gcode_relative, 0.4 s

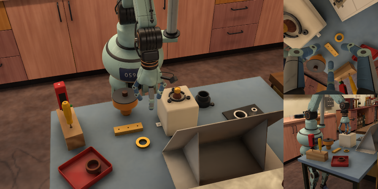R 459 59 193, 1 0 -100, 53 -85 1, 63, tips 0 -40 147, 34 20 147, -34 20 147. Base. Camera 1325 11 886, -79 2 -61, 4 100 -3

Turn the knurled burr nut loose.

G91 G1 X-31.5 Y47.4 Z23.6 A-0.1 B-0.3 C-15.7 S63.0
